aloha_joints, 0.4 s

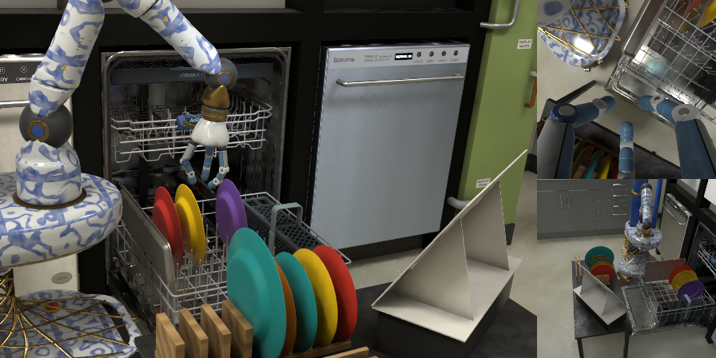R joints 30 15 16 119 -5 53 -10, 395 -92 666, -12 4 -99, 99 0 -12, 34, tips 0 -25 147, 22 13 147, -22 13 147. Torso joints 238. Base. Camera -203 -1510 1264, 45 82 -36, 89 -46 6
[0.521, 0.269, 0.284, 2.083, -0.084, 0.926, -0.181, 0.24, 0.000, -0.025, 0.147, 0.022, 0.013, 0.147, -0.022, 0.013, 0.147, 0.238, 0.000, 0.000, 0.000]

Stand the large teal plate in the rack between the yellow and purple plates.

[0.683, 0.273, 0.196, 1.959, -0.085, 1.042, -0.434, 0.24, 0.000, -0.024, 0.147, 0.022, 0.013, 0.147, -0.022, 0.013, 0.147, 0.238, 0.000, 0.000, 0.000]
